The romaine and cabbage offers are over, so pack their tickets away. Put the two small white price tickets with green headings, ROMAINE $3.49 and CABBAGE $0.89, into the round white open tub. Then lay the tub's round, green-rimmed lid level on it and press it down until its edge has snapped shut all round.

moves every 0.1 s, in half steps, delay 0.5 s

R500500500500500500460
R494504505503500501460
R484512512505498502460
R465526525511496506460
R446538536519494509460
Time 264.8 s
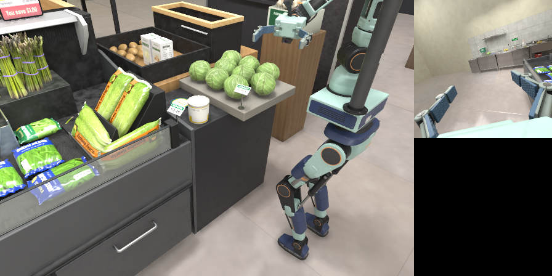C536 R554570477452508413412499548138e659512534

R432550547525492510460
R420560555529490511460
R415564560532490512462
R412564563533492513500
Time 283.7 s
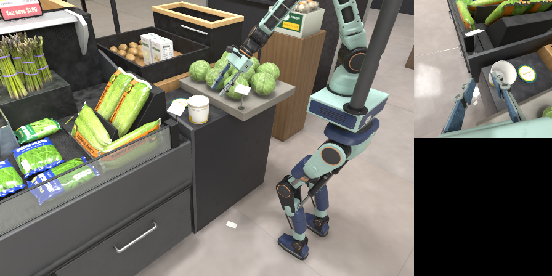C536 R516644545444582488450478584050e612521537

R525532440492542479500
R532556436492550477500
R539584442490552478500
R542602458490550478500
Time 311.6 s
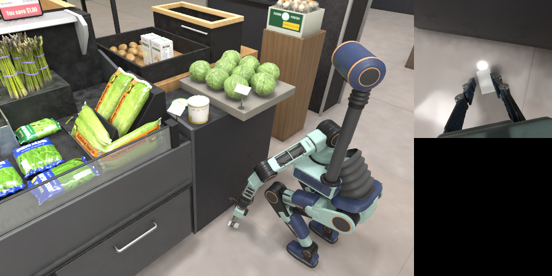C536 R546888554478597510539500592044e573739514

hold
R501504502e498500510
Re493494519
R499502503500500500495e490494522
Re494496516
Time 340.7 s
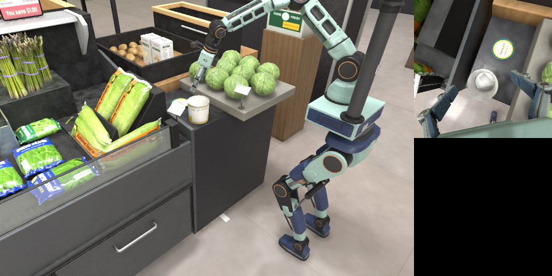C536 R487650573467594508523501597135e593556575

R452544567
R457540560504500503500
R463534548
R471522533
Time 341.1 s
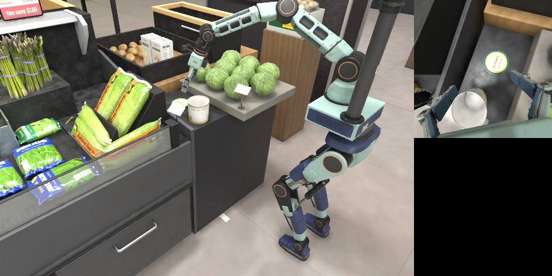C536 R476660589466594507523501597135e584572579

R483514521
R492506511
hold
hold
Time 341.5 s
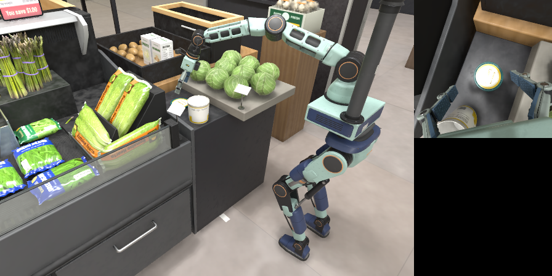C536 R467669603466594508523500597135e576590579

hold
R502516499
R504538498
R505560496
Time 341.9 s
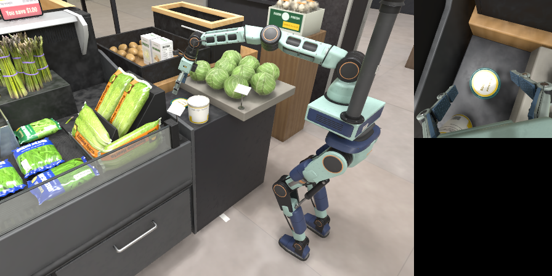C536 R465671606465593508523500597135e573596577

R506572495
R505568497
R504552498
R502536499
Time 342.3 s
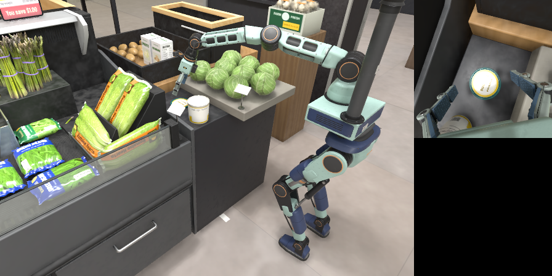C536 R465675605465593508523500597135e573597578

R500522500
R500510500
R500502500500500500471
hold
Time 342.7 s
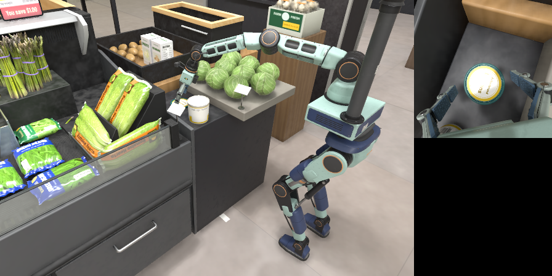C536 R466689604465593508523500597135e573602579

hold
hold
hold
hold
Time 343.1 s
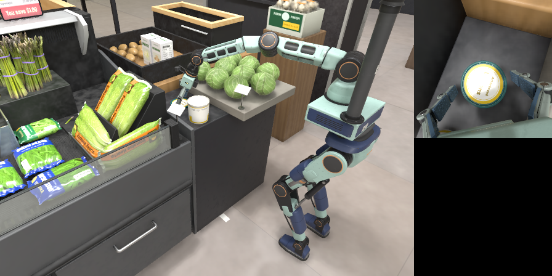C536 R466692604465593508523500597134e573604579

hold
hold
R500502500500500500511
hold
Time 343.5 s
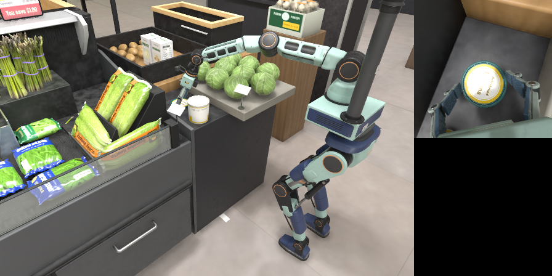C536 R466691604465593508523500597115e573604579

hold
hold
R500502500
R500504500
R500504500
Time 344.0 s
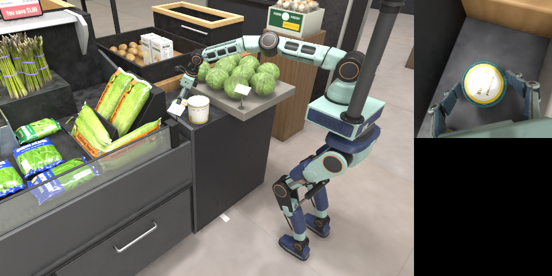C536 R466692604465593508523500597123e573604580

hold
R500500500500500500479
hold
hold
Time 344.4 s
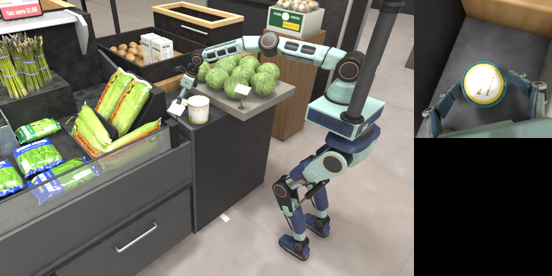C536 R466692604465593508523500597126e573604580

hold
hold
hold
R500502500
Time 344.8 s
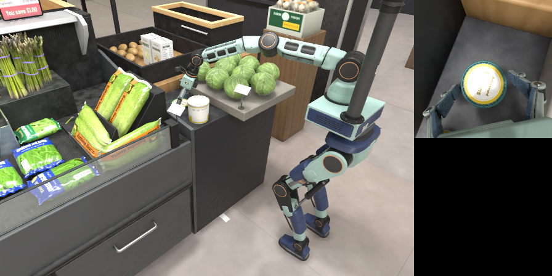C536 R466691604465593509523500597117e573604580

R500490500
R500484500
hold
hold
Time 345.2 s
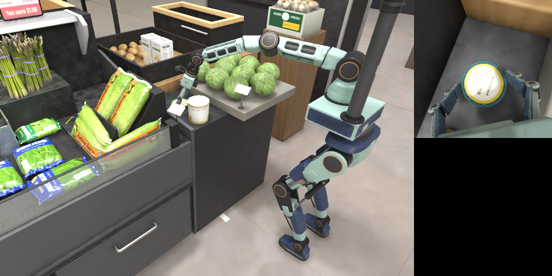C536 R466691604465593509523500597115e573604580

hold
R501488497
R502474495
R506454493
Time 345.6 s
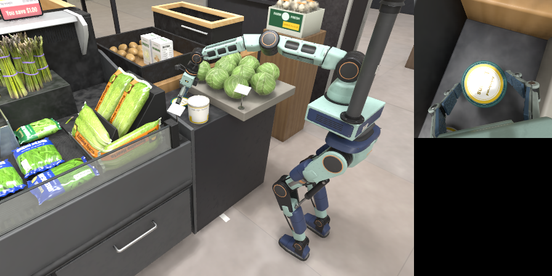C536 R466689605465593508523500597115e574602580

R510438489
R515418480
R520410471e522420496
R527410459
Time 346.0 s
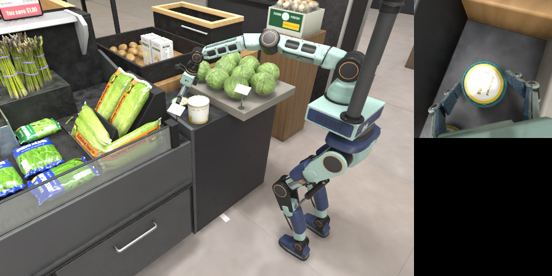C536 R466687604465593509523500597115e574600580

R535420446
R544436433
R550452417
R560470401
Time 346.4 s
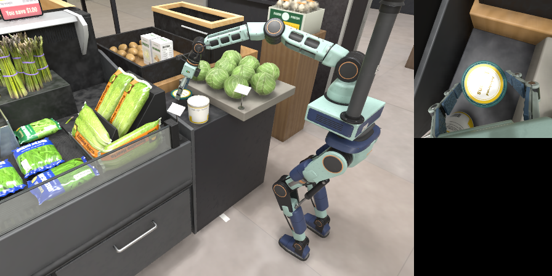C536 R469670600465593509523500597115e579585581

R567484393
R574494388
R575496392e536434450
R578500393e536440445
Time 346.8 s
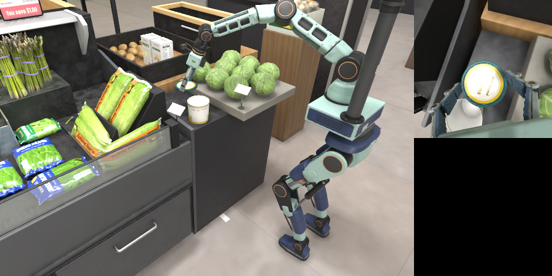C536 R479655585465593509524499597115e588565578

R580500392e535448444
R580500392e535454444
R580500392e535458442
R579506395496500497500e529466444
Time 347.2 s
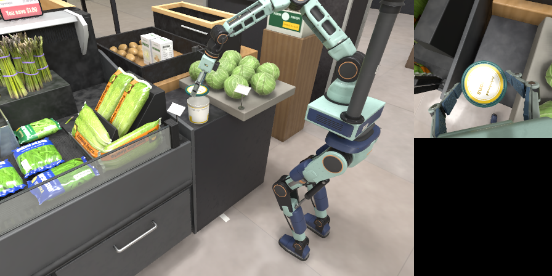C536 R494653562464593509524499597115e597548568

R572516400
R559538415
R542560434
R525590451
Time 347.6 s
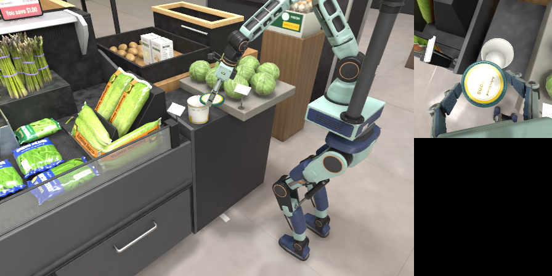C536 R512653538465593509524499597115e605537555

R514612465
R508624474
R505630478
R503628479e425576438
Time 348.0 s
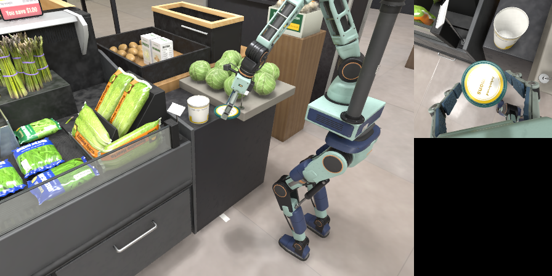C536 R525661520465593509524500597115e605535544

R502630481e422590457
R501632484500500500500
R498632486
R496630486
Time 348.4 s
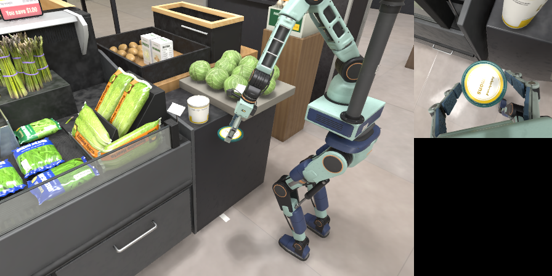C536 R527687513466594508524500597115e589546532

R494630487
R493632490
R493632490e467632500
R493630490e479630497
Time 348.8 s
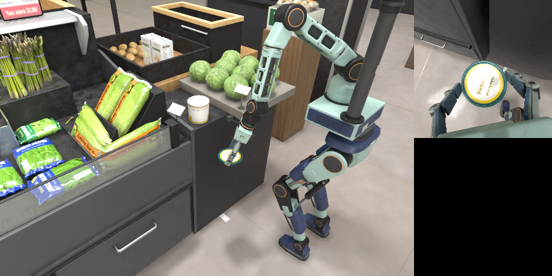C536 R528716510466594509524499597115e572568526

R494626492e488626493
R495614494
R495596494
R496568495
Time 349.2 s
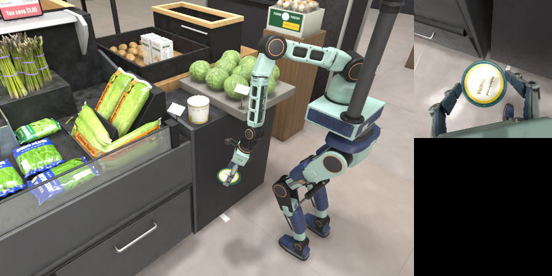C536 R527746507466594509524500597115e562597527

R496544497
R496520500
hold
R500500500
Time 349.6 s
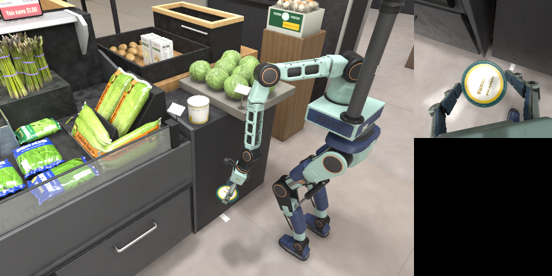C536 R527771505466594509524500597115e561621524

hold
hold
R500504500
R500510500e500510496
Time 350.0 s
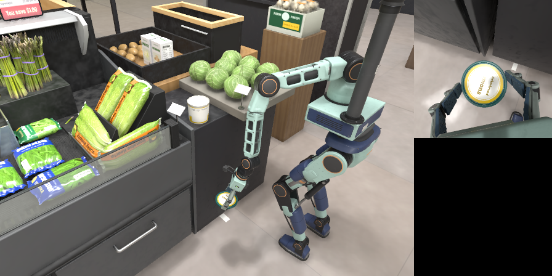C536 R526777505466594508524500597115e562628524

R500518500e500518496
R500524500e499524498
R500532500e500532500
R500538500e500538500
R498544501e501544497
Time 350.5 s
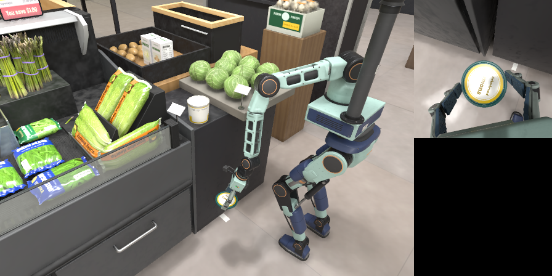C536 R526778505466594508524500597115e562629523

R500552500e502552499
R500550500e501550502
R498544501e501546502
R498538501e501538502
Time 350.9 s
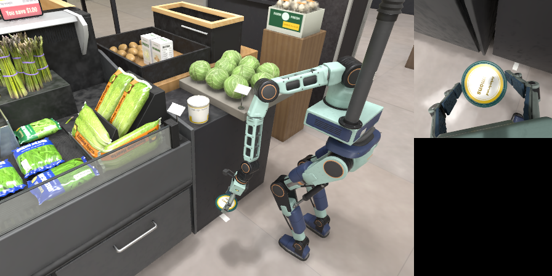C536 R526785505466594508524500597115e562636523

R500534500e500536500
R502534499e500534500
R500534500e500534500
R501532502e498534501
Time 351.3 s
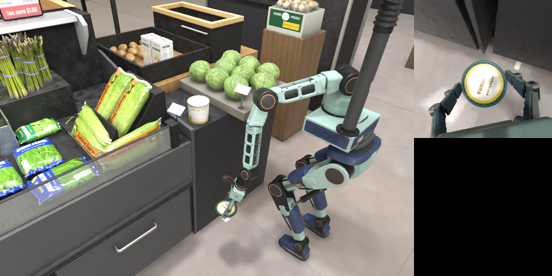C536 R526796505466594508524500597115e563647523

R500536500e498536501
R500542500e500542500
R500540500e500542500
R500538500e500538500
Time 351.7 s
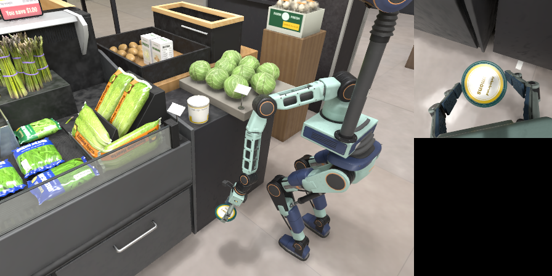C536 R526803505466594508524500597115e563655523

R500538500e500538500
R500538500e500538500
R500538500e500538500
R500538500e500538500
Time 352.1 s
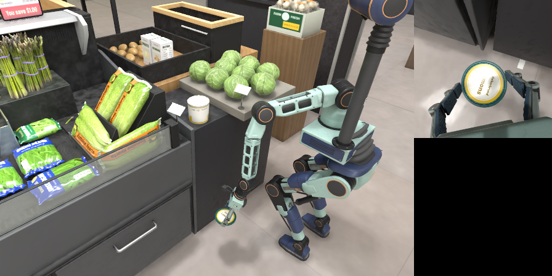C536 R526812505466594508524500597115e563663523

R500538500e500538500
R500538500e500538500
R500538500e500538500
R500536500e500538500
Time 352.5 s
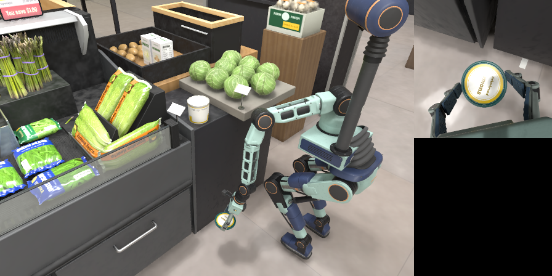C536 R526821505466594508524500597115e563672523

R500532500e500534500
R500530500e500530500
R500532500e500532500
R500534500e500534500
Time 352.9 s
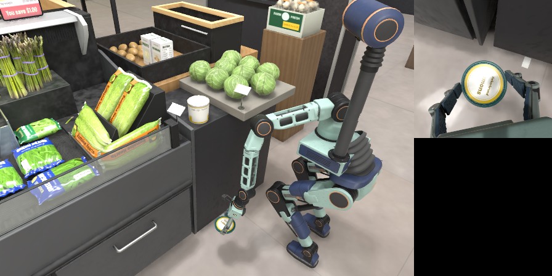C536 R526829505466594508524500597115e563680523

R500534500e500534500
R500534500e500534500
R500532500e498532501
R500538500e500538500
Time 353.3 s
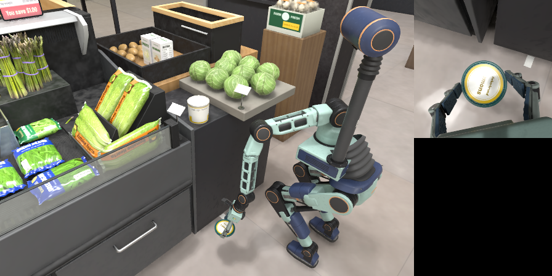C536 R526836505466594508524500597115e563687523

R500538500e500540500
R500536500e500536500
R500536500e500536500
R500536500e500538500
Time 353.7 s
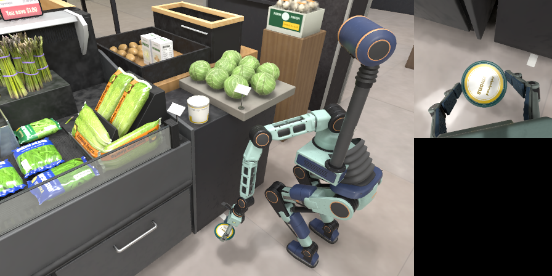C536 R526844505466594508524500597115e563695523

R500534500e500536500
R500530500e499530503
R500530500e498530501
R500526500e497526499
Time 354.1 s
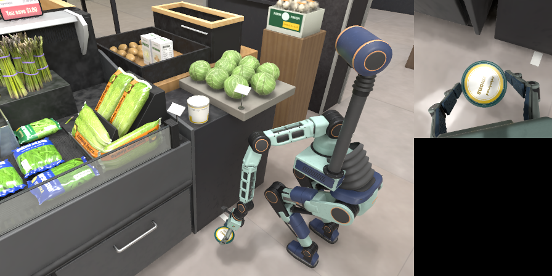C536 R526852505466594508524500597115e563703523

R500516500e498514501
R500508500e499510498
Re500506500
hold
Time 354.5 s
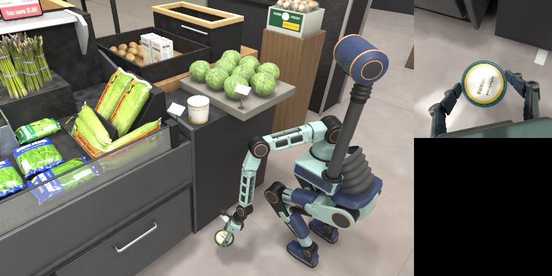C536 R526859505466594508524500597115e563710523

hold
R504506509500502500500
R510510522500508500500
R520518537500516500500
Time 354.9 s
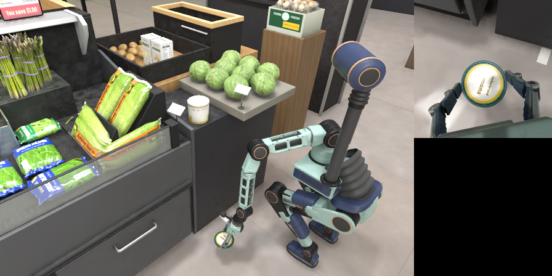C536 R526861505466594508524500597115e562713523

R527524554500522500500
R536530567499526498500
R540532576499530498500e505528548
R543536582499532498500e509530551
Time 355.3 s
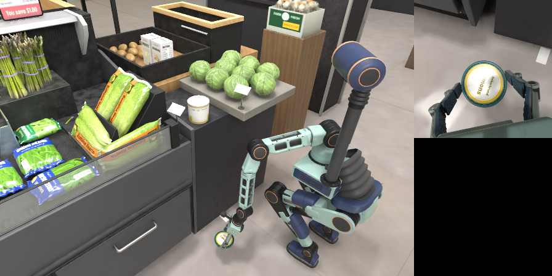C536 R527863507466594509527500596115e562714525

R543536582499532498500e513536567
R541536578499532498500e520540577
R540536576499530498500e522538567
R537536569499526498500
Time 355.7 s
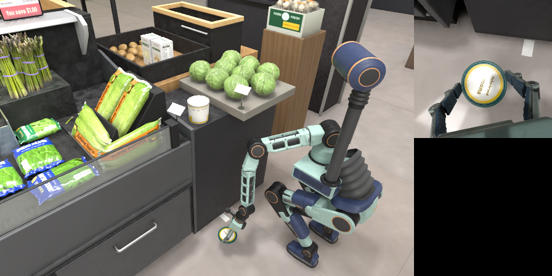C536 R535869521469594515545500589115e563719535

R530536559499522498500
R523534544499514498500
R515528533499508498500
R511520519499506498500
